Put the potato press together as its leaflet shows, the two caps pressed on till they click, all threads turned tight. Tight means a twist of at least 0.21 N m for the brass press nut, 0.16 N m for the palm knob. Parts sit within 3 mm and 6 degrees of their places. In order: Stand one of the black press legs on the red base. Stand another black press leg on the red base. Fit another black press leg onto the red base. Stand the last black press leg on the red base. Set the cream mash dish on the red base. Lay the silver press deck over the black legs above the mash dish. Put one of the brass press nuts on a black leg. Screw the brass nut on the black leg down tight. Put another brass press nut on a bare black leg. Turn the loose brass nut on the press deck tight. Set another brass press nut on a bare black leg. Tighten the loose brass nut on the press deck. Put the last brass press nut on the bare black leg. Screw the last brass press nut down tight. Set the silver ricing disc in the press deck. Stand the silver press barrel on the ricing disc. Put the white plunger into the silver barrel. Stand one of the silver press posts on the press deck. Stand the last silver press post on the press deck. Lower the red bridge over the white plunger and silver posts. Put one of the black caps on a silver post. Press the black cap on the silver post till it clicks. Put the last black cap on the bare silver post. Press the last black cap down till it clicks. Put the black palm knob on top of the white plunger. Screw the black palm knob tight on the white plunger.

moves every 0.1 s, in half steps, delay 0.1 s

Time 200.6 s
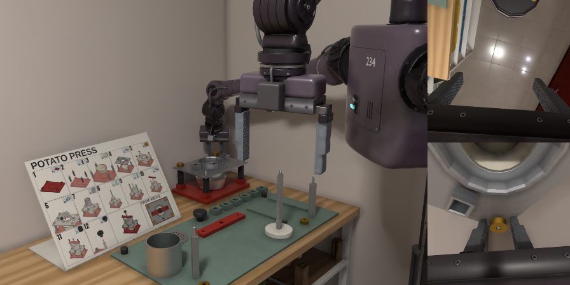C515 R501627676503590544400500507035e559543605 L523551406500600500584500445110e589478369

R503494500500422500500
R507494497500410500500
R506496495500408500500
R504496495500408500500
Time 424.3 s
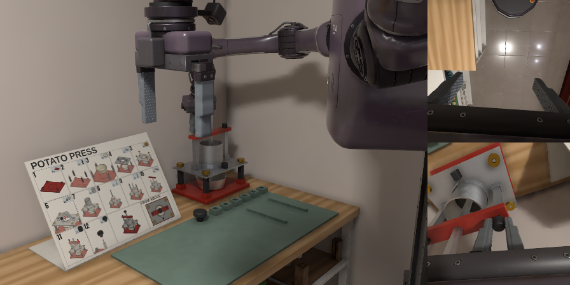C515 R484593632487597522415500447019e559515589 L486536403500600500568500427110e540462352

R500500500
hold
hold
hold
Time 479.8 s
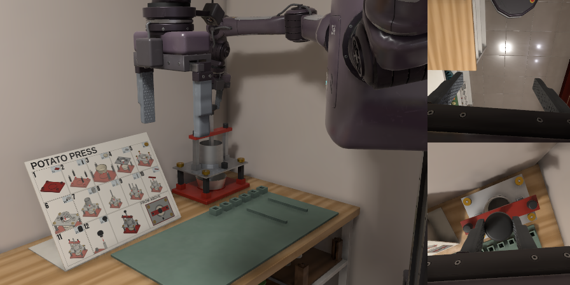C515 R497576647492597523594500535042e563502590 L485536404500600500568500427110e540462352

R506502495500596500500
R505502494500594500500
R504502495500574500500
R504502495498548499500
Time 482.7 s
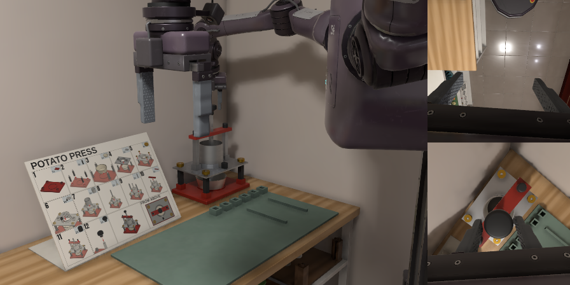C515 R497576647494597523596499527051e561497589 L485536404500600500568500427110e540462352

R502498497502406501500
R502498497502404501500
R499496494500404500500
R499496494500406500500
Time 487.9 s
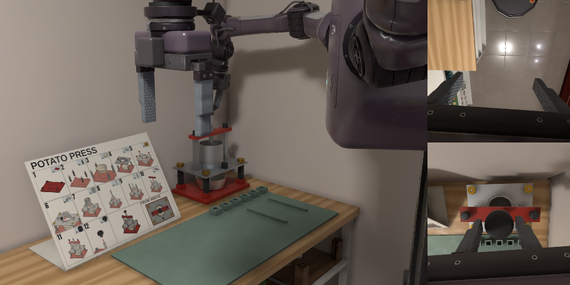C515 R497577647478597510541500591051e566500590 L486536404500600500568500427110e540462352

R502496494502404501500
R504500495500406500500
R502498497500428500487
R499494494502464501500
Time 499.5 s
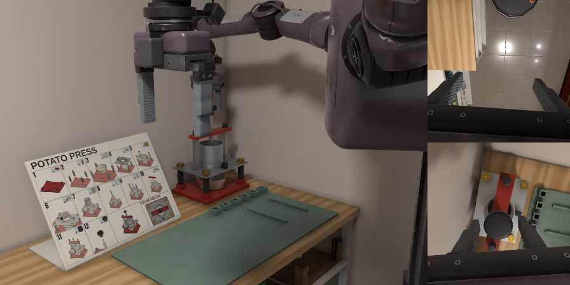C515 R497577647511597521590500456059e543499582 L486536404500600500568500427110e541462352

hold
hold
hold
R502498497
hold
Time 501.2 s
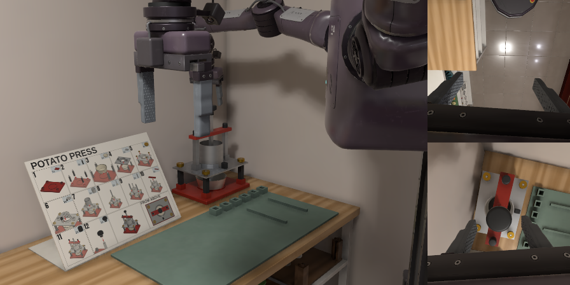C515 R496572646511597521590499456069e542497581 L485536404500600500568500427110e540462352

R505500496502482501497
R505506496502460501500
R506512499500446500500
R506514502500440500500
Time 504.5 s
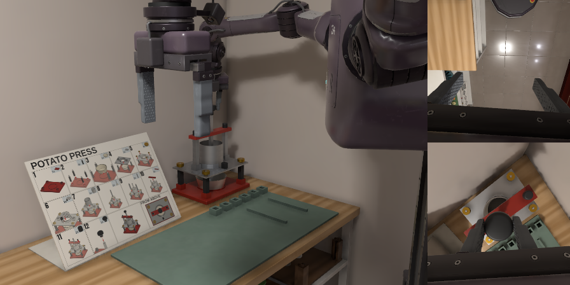C515 R497577648496597523598499522042e559499588 L486536404500600500568500427110e540462352

R504498498500532500500
R504498498500532500500
R502498497500532500500
R504498495500534500500
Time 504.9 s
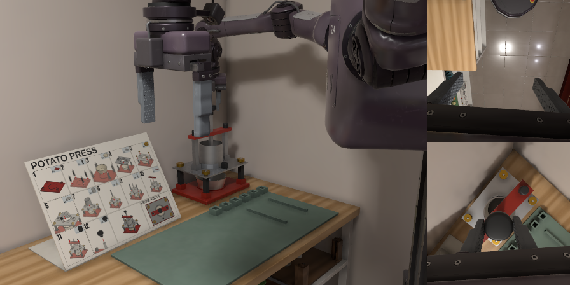C515 R497577648501597524600499498043e554500587 L485536404500600500568500427110e540462352

R504498495502534501500
R504498495502534501500
R504498495500534500500
R502498497500532500500
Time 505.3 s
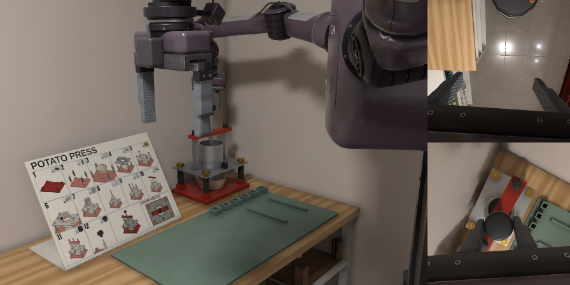C515 R497577648507597523597500474043e548501584 L486536404500600500568500427110e540462352

R504498495500520500500
hold
hold
hold
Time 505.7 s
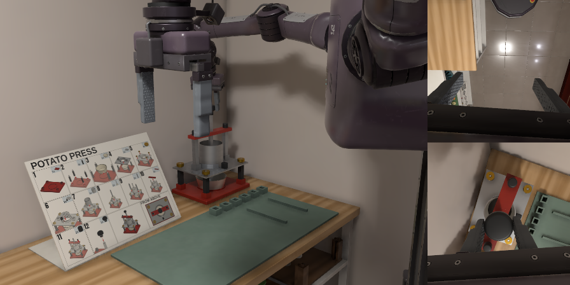C515 R497577648509597523594499467042e545501583 L486536404500600500568500427110e540462352

hold
hold
R502496497500480500500
R502496497500460500517
R505496496500470500500
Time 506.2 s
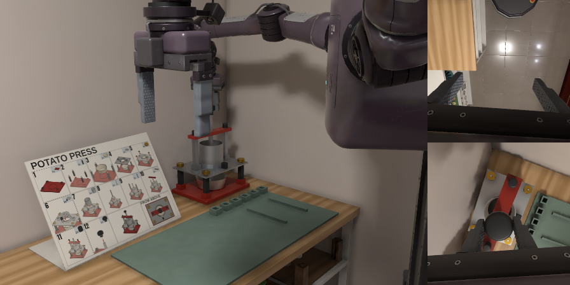C515 R496577648505597524598499481042e550500585 L485536404500600500568500427110e540462352

hold
R504496495500498500500
hold
R501496496
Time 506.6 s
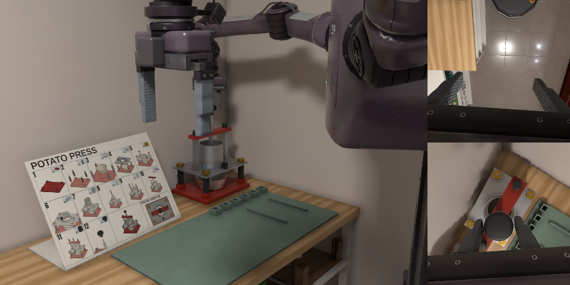C515 R497577648504597523599499486059e551500586 L486536404500600500568500427110e540462352

hold
hold
hold
hold
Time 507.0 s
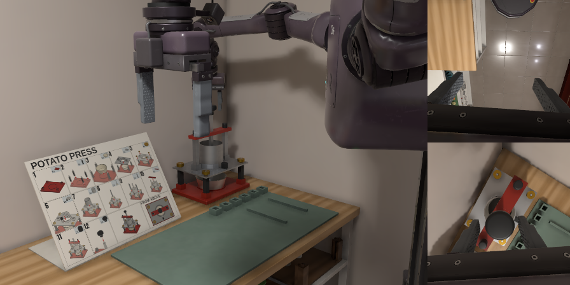C515 R497577648504597523599499486059e551500586 L485536404500600500568500427110e540462352

R504496495502482501497
R502498497502466501500
R505498496500460500500
R502498497500458500500
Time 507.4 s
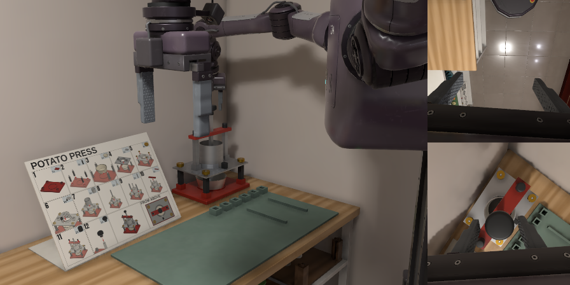C515 R497577648500597524600499502059e557500588 L485536404500600500568500427110e540462352

R501498496500460500497e516496505
R501498496500466500500
R502498497500480500497
hold
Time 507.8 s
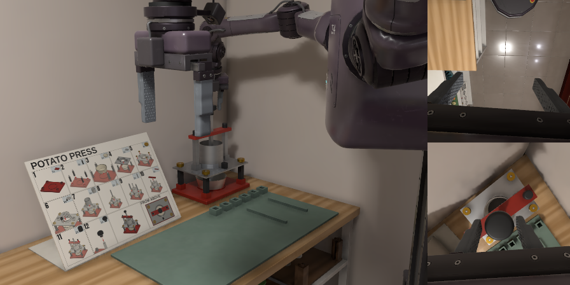C515 R497577648494597523596499530050e561499589 L486536404500600500568500427110e540462352

R502496497500500500497
hold
R502498497500500500497
R504498495
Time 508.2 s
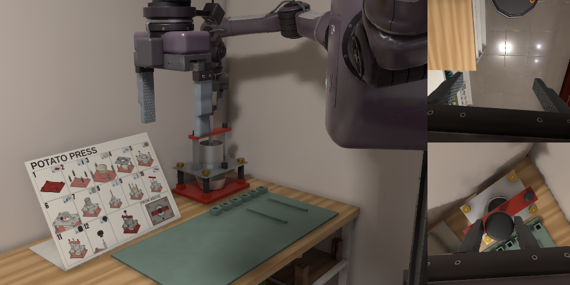C515 R497577648494597523595499531044e561499589 L485536404500600500568500427110e540462352

R504498495502500501497
hold
R502496497500500500497
hold
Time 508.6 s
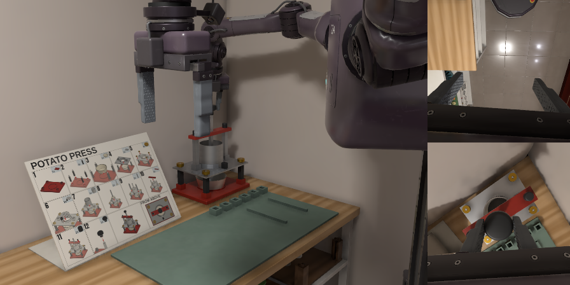C515 R497577648493597523595499531042e561500589 L486536404500600500568500427110e540462352

hold
hold
hold
R502498497500502500500
R502498497500514500500
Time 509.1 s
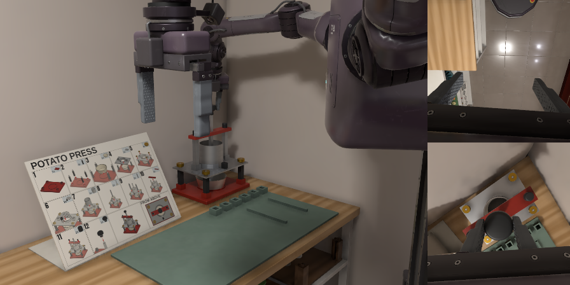C515 R497577648494597523595499531042e561499589 L485536404500600500568500427110e540462352

R502498497500526500500
R502498497500530500500
R504496498500532500500
R504498498500532500500
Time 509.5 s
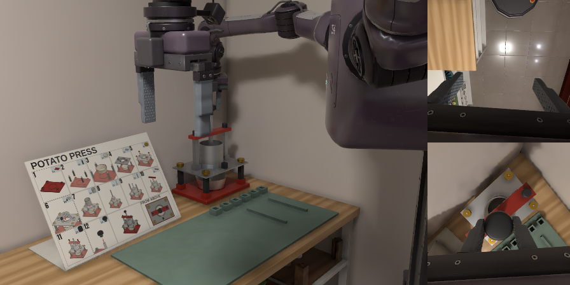C515 R496577648498597524600499510043e557500588 L485536404500600500568500427110e540462352

R505498496500534500500
R505498496500534500500
R505498496502532501500
R504498495502522501500
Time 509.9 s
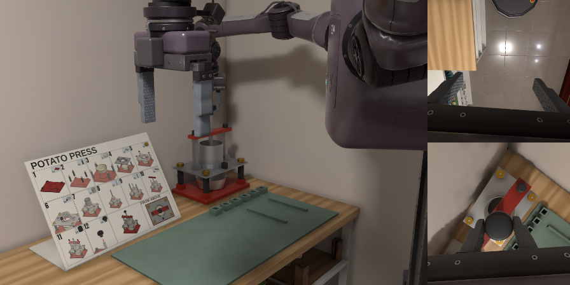C515 R497577648503597524599500489043e552500586 L486536404500600500568500427110e540462352

hold
R504496498
hold
hold
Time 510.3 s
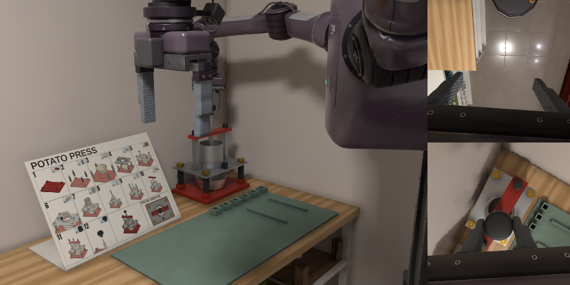C515 R497577648504597524599500483042e551500586 L485536404500600500568500427110e540462352

hold
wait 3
R505494496
hold
hold
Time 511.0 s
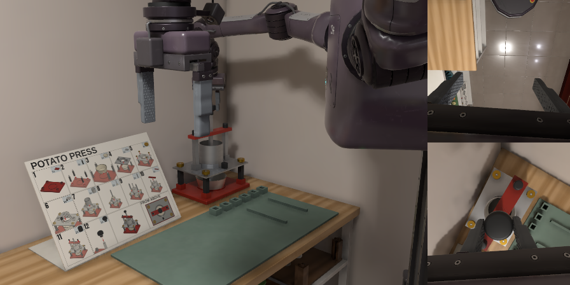C515 R497577648504597524599500483042e552500586 L485536404500600500568500427110e540462352

hold
R504494495501502498508
hold
hold
hold
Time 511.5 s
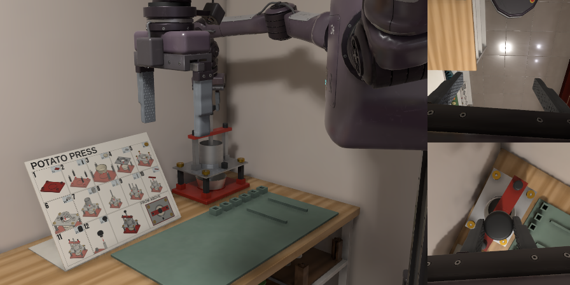C515 R497577648505597524599500483042e551500586 L485536404500600500568500427110e540462352

hold
hold
hold
hold
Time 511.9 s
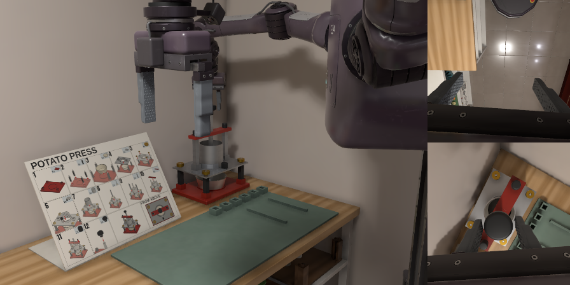C515 R497577648505597524598499482050e551500586 L486536404500600500568500427110e540462352

hold
hold
hold
hold
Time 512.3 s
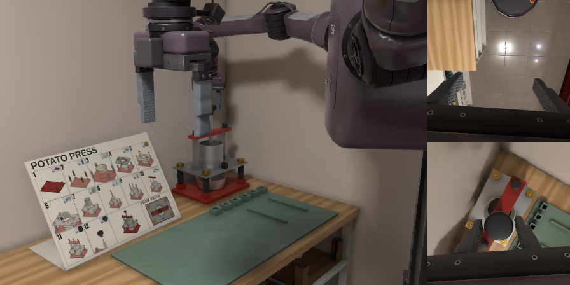C515 R497577648505597524598499482050e551500586 L485536404500600500568500427110e540462352

R505498496500500500496
hold
hold
hold
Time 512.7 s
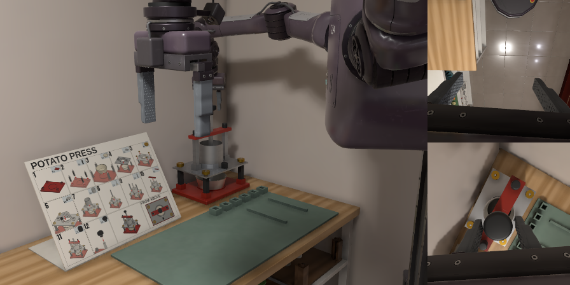C515 R497577648505597524598499482049e551500586 L486536404500600500568500427110e540462352

hold
R502496497500500500496
hold
R504496495500500500496
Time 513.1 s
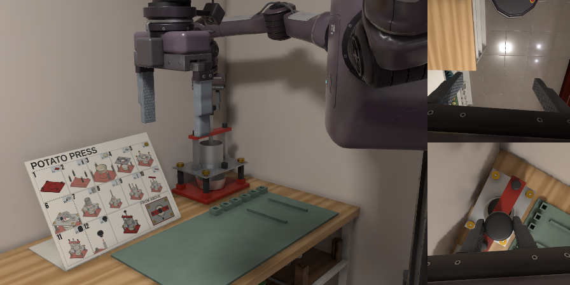C515 R497577648505597524598499482043e550500585 L485536404500600500568500427110e540462352

hold
hold
hold
hold
R504496495500506500500
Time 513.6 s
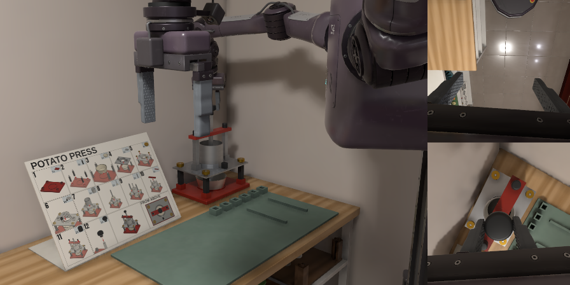C515 R497577648505597524598499482042e550500585 L485536404500600500568500427110e540462352

R504496495500518500500
R504496495500526500500
R504496495500528500500
R504496495502524501500
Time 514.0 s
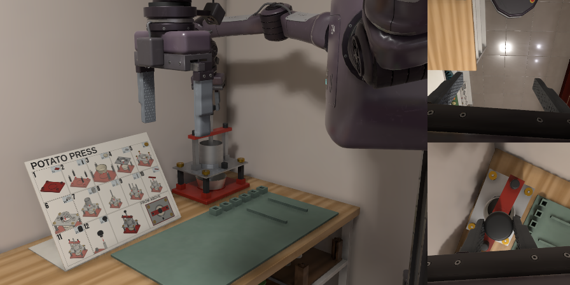C515 R497577648508597522595499470043e545501583 L486536404500600500568500427110e540462352

hold
hold
hold
hold
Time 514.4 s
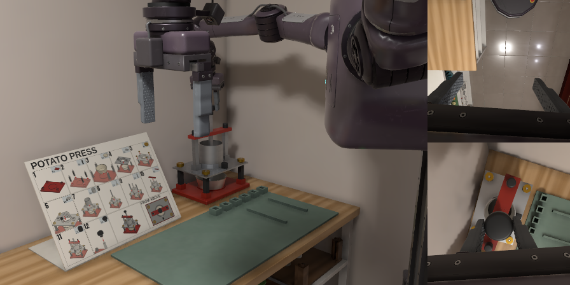C515 R497577648509597522593499464042e544502583 L485536404500600500568500427110e540462352

hold
R504496495500492500500
R504496495500480500500
R504496495500474500500
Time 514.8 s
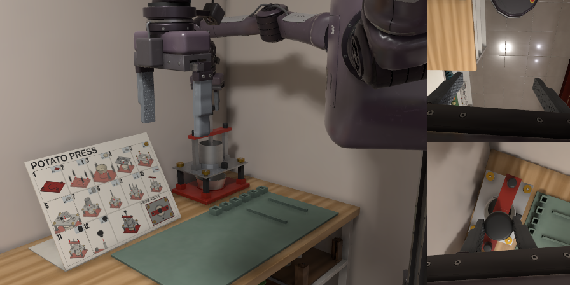C515 R497577648508597523596499470042e547501584 L485536404500600500568500427110e540462352

R504496495500474500517
R504496495500484500500
hold
hold
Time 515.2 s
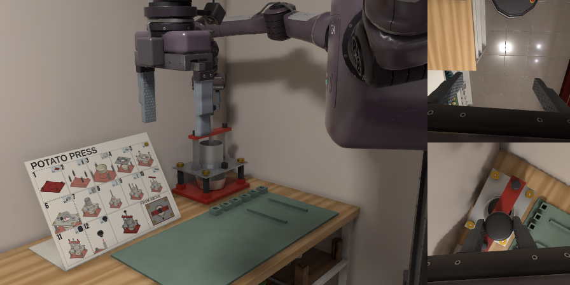C515 R497577648505597524598499483045e550500585 L486536404500600500568500427110e540462352

hold
hold
R505496496
R505484494
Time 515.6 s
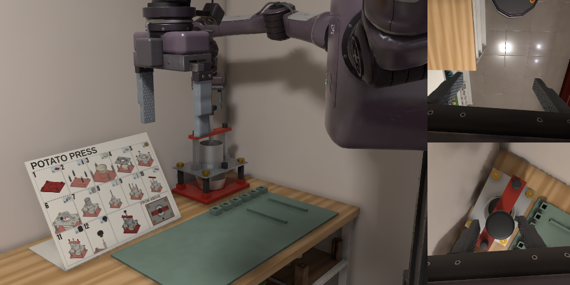C515 R497576648505597524598499482059e550500585 L485536404500600500568500427110e540462352

R503470490
R492458480499498502500e499480494
R482456467499494502505e495478494
R463474449500484500500e489480492
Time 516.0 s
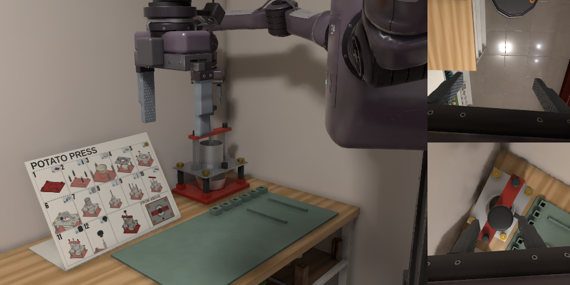C515 R495569644504597523599500484059e551496585 L486536404500600500568500427110e540462352

R448496432500474500509e487490493
R444508420498468499500
R450514412498466499500
R470512402499464502500
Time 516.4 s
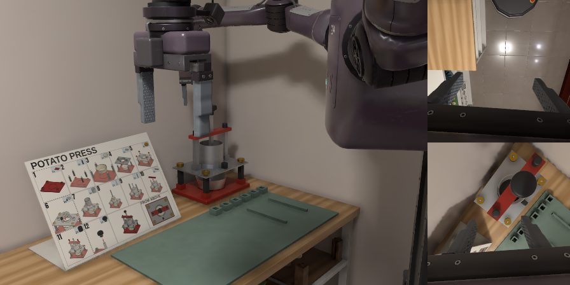C515 R482570628500597523600499507068e551495585 L485536404500600500568500427110e540462352

R493508396499464502500
R518504397499464502500
R537506401500466500500
R545508414502470501500
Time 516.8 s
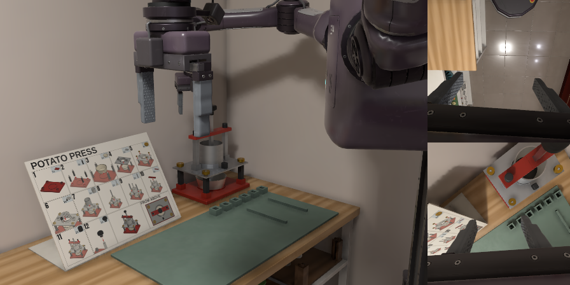C515 R485572606493597522594499533068e562497589 L486536404500600500568500427110e541462352

R544512428502472501500e546514511
R535516449500478500500e533508506
R523516468498484499500
R513510485
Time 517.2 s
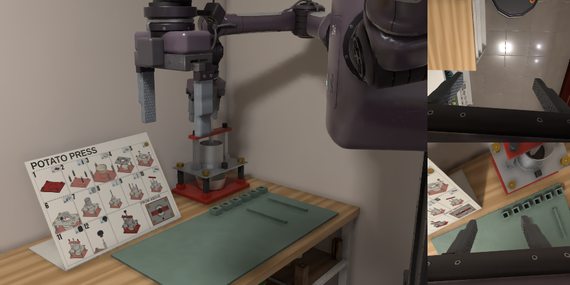C515 R492575594489597521587499549068e571500591 L486536404500600500568500427110e540462352

R506504495500498500500
hold
hold
hold
hold
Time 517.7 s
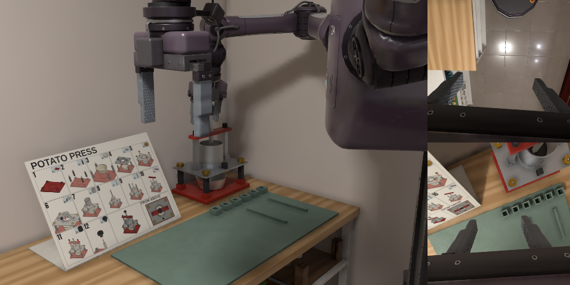C515 R492576594489597521587499550068e572501591 L486536404500600500568500427110e540462352

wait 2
R501500498
hold
R503498500
hold
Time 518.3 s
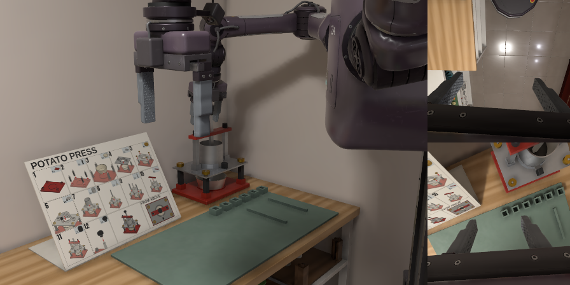C515 R492577594489597521587499550068e572501591 L485536404500600500568500427110e540462352

hold
hold
hold
hold
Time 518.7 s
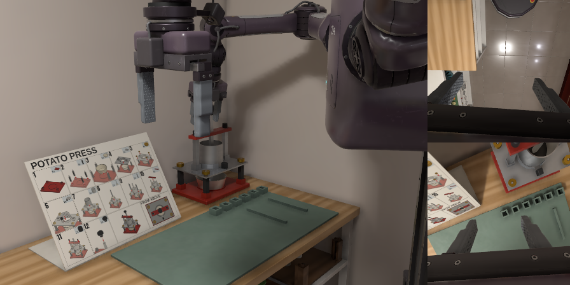C515 R492576594489597521587499550068e572501591 L485536404500600500568500427110e540462352

hold
hold
hold
hold
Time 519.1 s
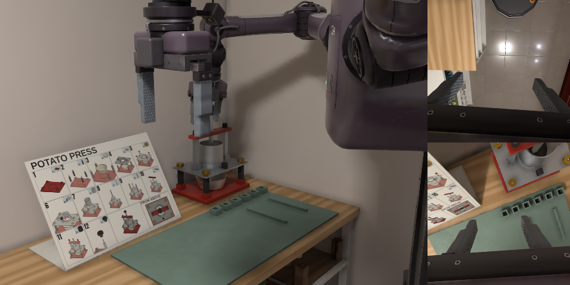C515 R492576594489597521587499550068e572501591 L485536404500600500568500427110e540462352

done
